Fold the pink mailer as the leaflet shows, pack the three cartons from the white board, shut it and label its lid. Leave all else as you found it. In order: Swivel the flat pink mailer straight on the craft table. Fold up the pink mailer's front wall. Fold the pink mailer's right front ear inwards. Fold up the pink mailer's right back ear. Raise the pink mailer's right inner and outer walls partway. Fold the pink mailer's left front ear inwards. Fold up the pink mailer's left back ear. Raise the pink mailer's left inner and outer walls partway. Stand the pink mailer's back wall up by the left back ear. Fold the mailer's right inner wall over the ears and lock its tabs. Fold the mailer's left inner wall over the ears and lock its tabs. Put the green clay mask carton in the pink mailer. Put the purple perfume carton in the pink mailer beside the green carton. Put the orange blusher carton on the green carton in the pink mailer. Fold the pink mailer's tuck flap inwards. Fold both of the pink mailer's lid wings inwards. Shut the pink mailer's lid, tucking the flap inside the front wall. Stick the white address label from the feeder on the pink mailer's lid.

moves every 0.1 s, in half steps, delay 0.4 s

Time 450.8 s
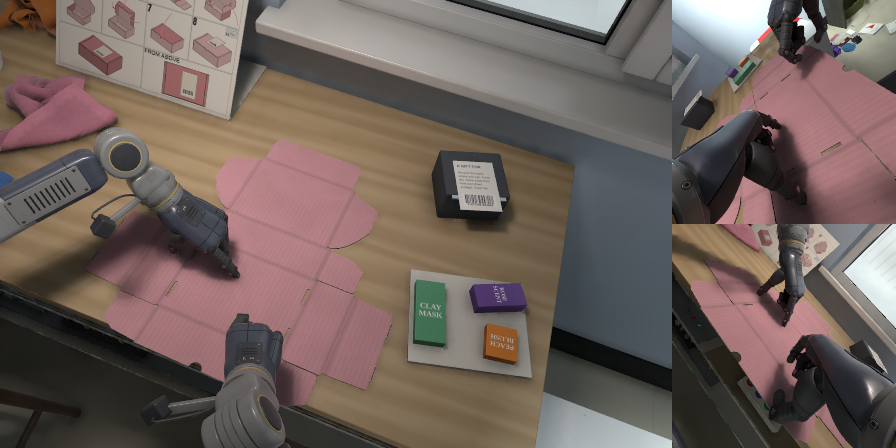C555 R480695321499599515495485599029t516517607i516577608m506544574r490540566l479539560e530674231 L460699367500600501407500537073t514513623i515394623m506456574r490460566l479461560e373657339

Li500501500
Lt503497501i500503501
Li500504501
Lt503496502i500506502
Li500508502
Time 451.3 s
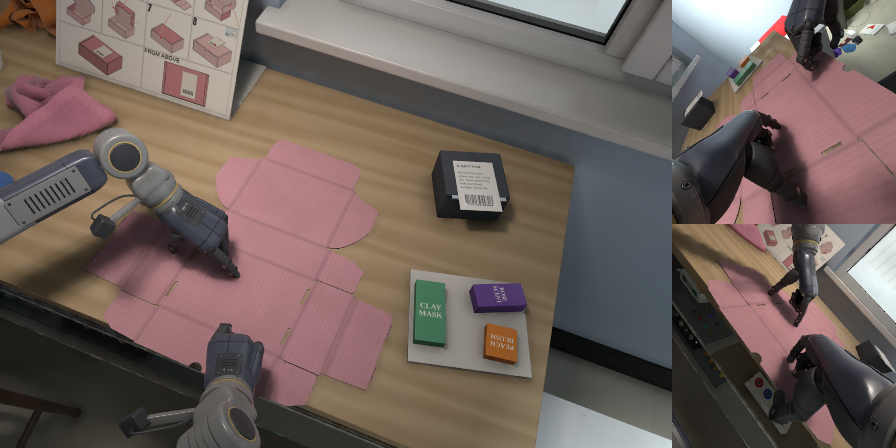C555 R475700319499599515495485599029t516517607i516577608m506544574r490540566l479539560e530675232 L460699367501600501407501537073t514514622i515394623m506456574r490460566l479461560e373658339

L497522499499500503500t503495502i500509503
Li500510503
Lt503494502i500511503
Li500512503
Lt503493502i500513503
hold
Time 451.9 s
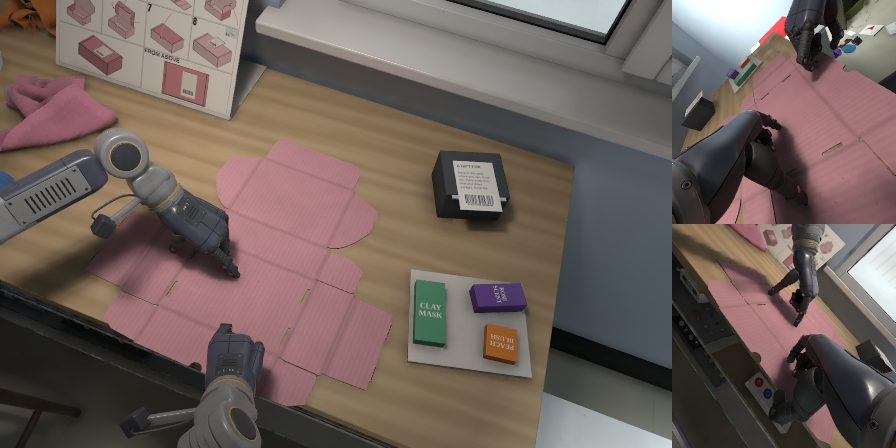C555 R475700319499599515495485599029t516517607i516577608m506544574r490540566l479539560e530675232 L460699367501600500407501538073t515514622i515396624m506456574r490460566l479461560e374658339

Lt503492503
Lt503491503
hold
Lt503490503
hold
Lt503489503
hold
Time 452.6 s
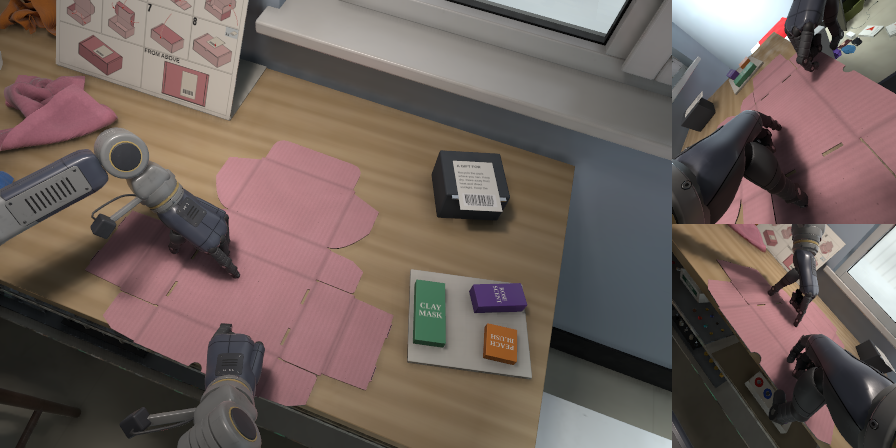C555 R475700319499599515495485599029t516517607i516577608m506544574r490540566l479539560e530675232 L460699367502600500408501538073t515515622i515396624m506456574r490460566l479461560e374658339

Lt503489503
Lt503488503
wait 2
Lt503489503i501513503
Lt503490503
R500504500 Lt503492502
R498512501 Lt502493502
R499518503e516492506 Lt502493501
R503514507e518490512 Lt502494501
R505508511e511494511
R505504513 Li500513503
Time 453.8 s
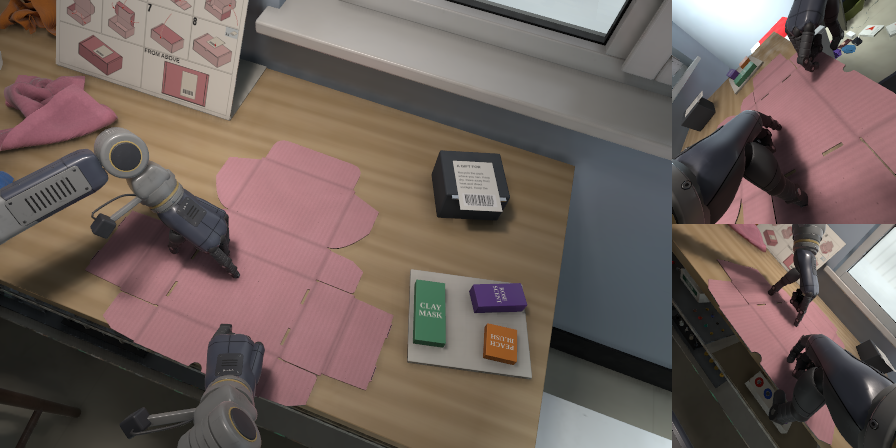C555 R475700319499599515495485599029t516517607i516577608m506544574r490540566l479539560e530675232 L460699367502600500407501538073t515514622i515396624m506456574r490460566l479461560e374658339

R505498513 Lt502493502
R501484508496500500500
R503472507
R505464511500500500500
R508460518
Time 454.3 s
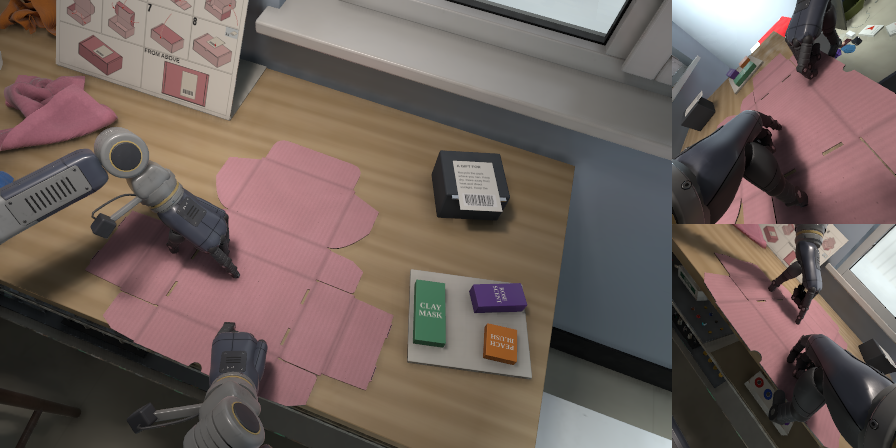C555 R476703322499599515495485599030t517516607i516577608m506544574r490540566l479539560e532673234 L460699367501600500407501538073t515514622i515396624m506456574r490460566l479461560e374657339

R511456526t498503499
R511456532502500499500t498504498 Lt502494501
R514462538t498505497
R515470541 Lt502494501
R517480545t499505497 Lt502493502i503513503
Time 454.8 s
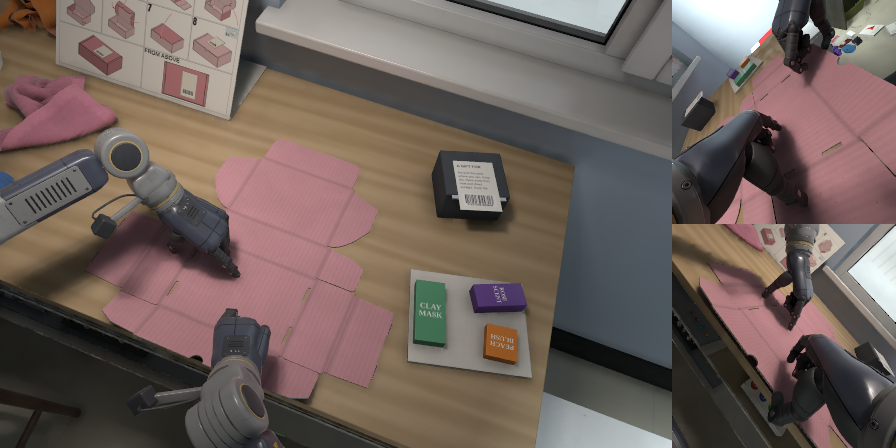C555 R477695324499599513495487599032t517514608i516577608m506544574r490540566l479539560e528676236 L460699367501600500407501538073t515514622i514396624m506456574r490460566l479461560e374657339

R519490549t499504498e486506539
R522500552e508496540
R523506553t499501499 Li504512504
R521514550
R519520544t499499500 Li504512503
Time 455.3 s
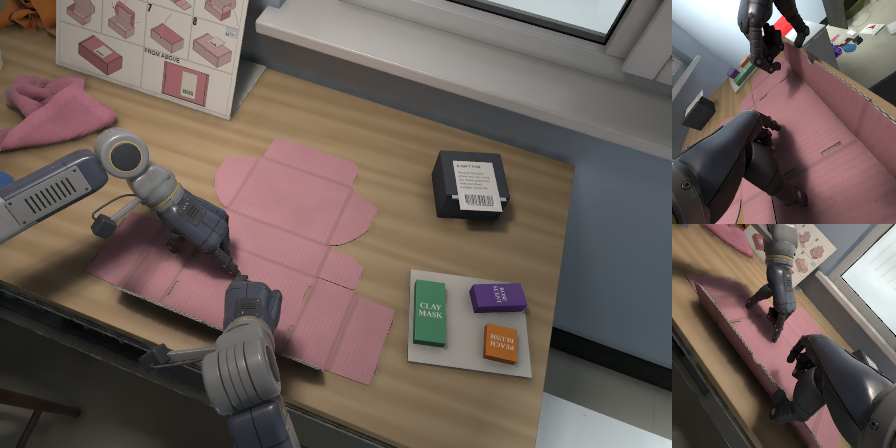C555 R481686334499599513495487599028t516518606i516577608m506544574r490540566l479539560e515682244 L460699368501600501407501537073t515514622i514396624m506456574r490460566l479461560e374657339

R515524535 Lt501494501
R511522526t499498500
R507514512
Lt501494501
Rt498499500
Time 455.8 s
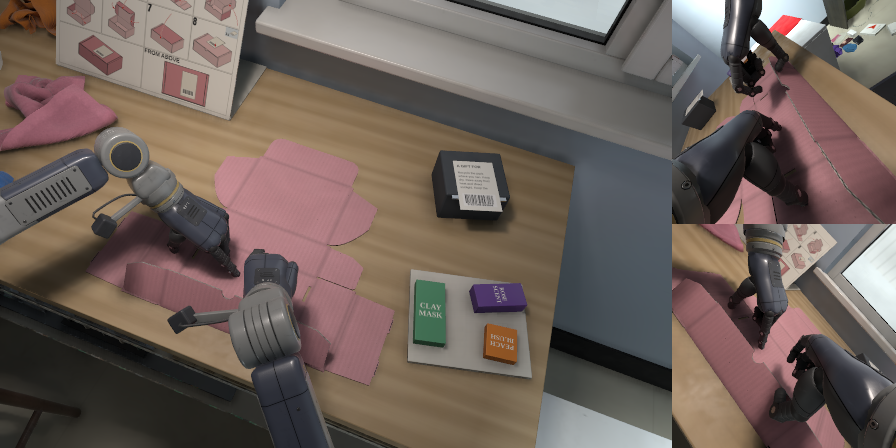C555 R486689347500599513495487599027t516519606i516577608m506544574r490540566l479539560e520680253 L460699368501600501407501537072t516514622i515397624m506456574r490460566l479461560e374657339

Rt498498500
hold
R501504497t497492507i499507509 Lt501494501
R496494486t496484516i499515518
R492486475t492477517i499517516
R488482472t495482511 Lt500494501
R488470462496496500500t499494503
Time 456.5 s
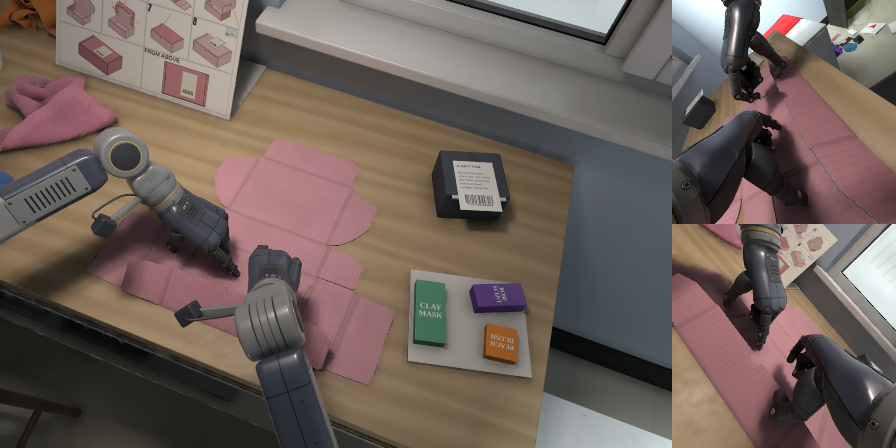C555 R487691349500599514495486599029t516517606i516577608m506544574r490540566l479539560e521679254 L460699368501600501407501537072t515513622i515395624m506456574r490460566l479461560e374657339

R490448441482486499500
R505442426481474495500t502503500
R535464418493460488500t502502500e495506458
R556488417506450484500t502501500e429536410 Lt499493501
R559498425512450486500t502501500e379540415
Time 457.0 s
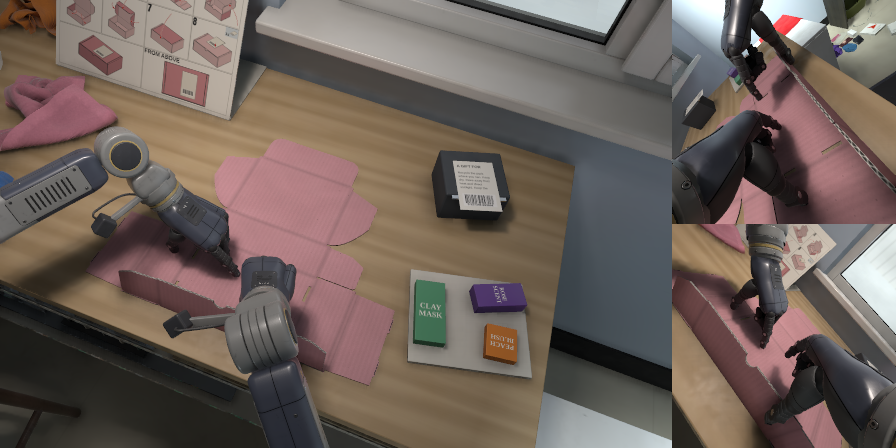C555 R485686343500599512494488599062t511493624i515596626m506544574r490540566l479539560e519680253 L460699368501600501407501537072t516513622i515395624m506456574r490460566l479461560e374657339

R559502434514452487500e369526447 Li502513503
R558508436516450487500
R558518436515448485500
R554530442513446486500
R549544451512442486500
